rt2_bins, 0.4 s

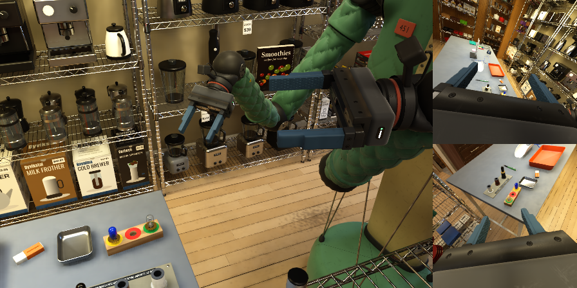R 803 -82 194, 70 46 -55, 57 -82 6, 68. L 849 298 446, 86 -50 -7, -49 -86 15, 110. Camera 1118 628 661, -39 -74 -54, -89 46 0

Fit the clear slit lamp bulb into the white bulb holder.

0 183 160 88 125 144 103 132 128 128 128 128 128 128 0
